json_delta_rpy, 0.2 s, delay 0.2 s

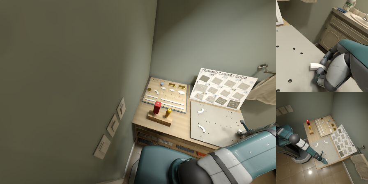R 468 -488 31, 30 8 -95, 26 -97 0, 3, tips 18 34 106, 18 58 108, 7 45 65. Base. Camera 13 194 837, 60 18 -78, 28 -96 0

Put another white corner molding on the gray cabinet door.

{"arm": {"grip": 0.01, "thumb": {"thumb_x": 0.3, "thumb_y": 1.2, "thumb_z": -0.4}, "index": {"index_x": 0.7, "index_y": -1.5, "index_z": -0.9}, "middle": {"middle_x": 0.0, "middle_y": -1.0, "middle_z": 0.8}}}
